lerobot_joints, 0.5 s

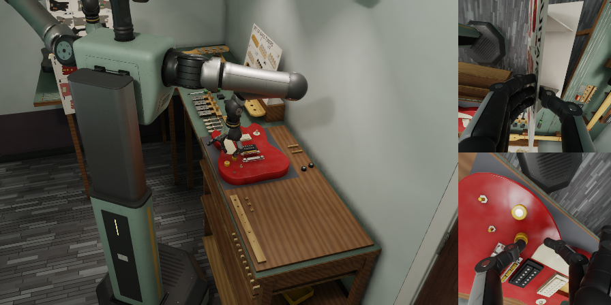R joints 71 73 -107 131 -61 -26 66, 303 -297 88, 3 6 -100, 24 97 7, 29, tips 0 -24 143, 23 102 129, 0 23 146, -23 101 131. L joints 158 62 -147 118 -84 22 -3, 433 414 401, 6 5 -100, 72 69 8, 0, tips 0 9 144, 23 -6 146, 0 -6 146, -23 -6 146. Torso joints 866. Base. Camera -1059 -747 1122, 77 26 -59, 33 -94 2
{"right_j1.pos": 70.8, "right_j2.pos": 72.6, "right_j3.pos": -107.4, "right_j4.pos": 131.4, "right_j5.pos": -61.1, "right_j6.pos": -26.3, "right_j7.pos": 65.7, "right_grip.pos": 23, "right_thumb_x.pos": 0.0, "right_thumb_y.pos": -24.1, "right_thumb_z.pos": 143.4, "right_index_x.pos": 23.0, "right_index_y.pos": 101.9, "right_index_z.pos": 129.5, "right_middle_x.pos": 0.0, "right_middle_y.pos": 23.1, "right_middle_z.pos": 146.4, "right_ring_x.pos": -23.0, "right_ring_y.pos": 100.5, "right_ring_z.pos": 131.1, "left_j1.pos": 157.7, "left_j2.pos": 62.1, "left_j3.pos": -146.9, "left_j4.pos": 118.0, "left_j5.pos": -83.9, "left_j6.pos": 21.9, "left_j7.pos": -3.1, "left_grip.pos": 0, "left_thumb_x.pos": 0.0, "left_thumb_y.pos": 9.0, "left_thumb_z.pos": 143.8, "left_index_x.pos": 23.0, "left_index_y.pos": -6.4, "left_index_z.pos": 145.7, "left_middle_x.pos": 0.0, "left_middle_y.pos": -6.1, "left_middle_z.pos": 145.6, "left_ring_x.pos": -23.0, "left_ring_y.pos": -6.0, "left_ring_z.pos": 145.6, "t1.pos": 865.5, "forward.pos": 0.0, "left.pos": 0.0, "turn_left.pos": 0.0}

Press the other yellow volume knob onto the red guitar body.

{"right_j1.pos": 72.8, "right_j2.pos": 75.7, "right_j3.pos": -105.4, "right_j4.pos": 134.3, "right_j5.pos": -63.5, "right_j6.pos": -23.6, "right_j7.pos": 66.4, "right_grip.pos": 28, "right_thumb_x.pos": 0.0, "right_thumb_y.pos": -27.1, "right_thumb_z.pos": 145.4, "right_index_x.pos": 23.0, "right_index_y.pos": 102.2, "right_index_z.pos": 129.2, "right_middle_x.pos": 0.0, "right_middle_y.pos": 25.1, "right_middle_z.pos": 146.4, "right_ring_x.pos": -23.0, "right_ring_y.pos": 103.0, "right_ring_z.pos": 128.7, "left_j1.pos": 158.3, "left_j2.pos": 62.3, "left_j3.pos": -146.8, "left_j4.pos": 118.4, "left_j5.pos": -84.3, "left_j6.pos": 22.0, "left_j7.pos": -3.0, "left_grip.pos": 0, "left_thumb_x.pos": 0.0, "left_thumb_y.pos": -12.7, "left_thumb_z.pos": 130.9, "left_index_x.pos": 23.0, "left_index_y.pos": 6.8, "left_index_z.pos": 139.5, "left_middle_x.pos": 0.0, "left_middle_y.pos": 7.9, "left_middle_z.pos": 138.6, "left_ring_x.pos": -23.0, "left_ring_y.pos": 7.2, "left_ring_z.pos": 139.4, "t1.pos": 864.9, "forward.pos": 0.0, "left.pos": 0.0, "turn_left.pos": 0.0}
